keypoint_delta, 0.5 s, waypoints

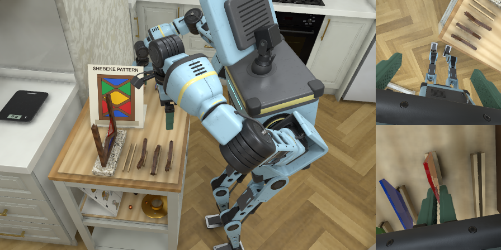R -206 1002 1327, 0 100 0, -100 0 7, 6. L -39 595 645, -1 100 0, -19 -1 98, 110. Base. Camera 1919, 3 71 70, 100 -4 0

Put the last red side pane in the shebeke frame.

R500482500494500500506500500 L499500500502501499502500499 B500500500
